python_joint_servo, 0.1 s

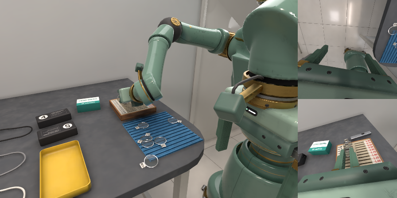R joints 125 1 -133 76 139 -141 21, 617 -216 69, 13 -89 -43, -99 -14 -1, 13. L joints 133 54 -101 103 145 -117 88, 532 282 136, 0 0 -100, 0 -100 0, 110. Torso joints 156. Camera 752 435 358, -30 -86 -42, -94 33 -1
right.servo_j([2.188, 0.023, -2.316, 1.323, 2.423, -2.469, 0.358])
right.gripper.move(0.013)
left.servo_j([2.314, 0.944, -1.769, 1.806, 2.531, -2.041, 1.533])
left.gripper.move(0.110)
torso.move(0.156)

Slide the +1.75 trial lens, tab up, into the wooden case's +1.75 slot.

right.servo_j([2.179, 0.018, -2.323, 1.315, 2.421, -2.471, 0.358])
right.gripper.move(0.010)
